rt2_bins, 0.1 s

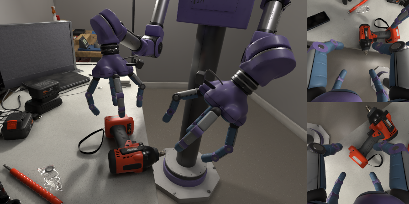R 643 -188 116, 14 23 -96, 66 -75 -8, 130, tips 0 -75 179, 75 0 179, 0 74 179, -75 0 179. L 733 81 143, 25 -52 -82, -15 -86 49, 122, tips 0 71 179, 71 0 179, 0 -71 179, -70 0 179. Camera 1173 144 466, -83 -31 -46, -39 92 7

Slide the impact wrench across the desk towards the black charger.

0 128 129 121 127 126 120 86 128 128 128 128 128 128 128 128 128 128 128 128 128 128 128 128 128 128 95 128 128 128 128 128 128 128 128 128 128 128 128
